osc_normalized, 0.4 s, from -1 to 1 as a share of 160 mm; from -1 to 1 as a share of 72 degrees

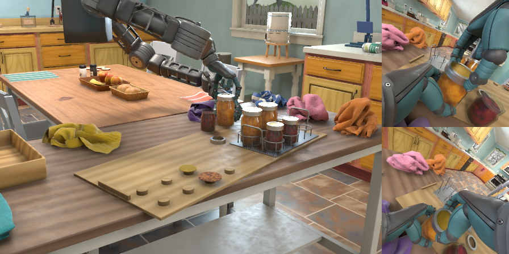R 509 -149 133, 0 0 -100, 77 -64 0, 65, tips 14 8 124, 23 88 125, 6 89 125, -10 44 56. L 510 -148 53, -42 -72 -55, -86 50 -1, 67, tips 15 -7 125, 21 -88 126, 4 -88 125, -13 -85 121. Base. Camera -42 -1648 496, 25 92 -30, 97 -26 1

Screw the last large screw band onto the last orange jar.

[0.000, 0.000, 0.000, 0.000, 0.000, 0.000, -0.73, 0.002, -0.057, 0.000, 0.000, 0.054, -0.001, 0.002, 0.055, 0.000, 0.000, -0.009, 0.033, 0.000, 0.000, 0.000, 0.000, 0.000, 0.000, -0.07, 0.000, 0.011, 0.006, 0.000, 0.000, 0.000, 0.000, 0.000, 0.000, 0.006, 0.001, 0.002, 0.000, 0.000, 0.000]
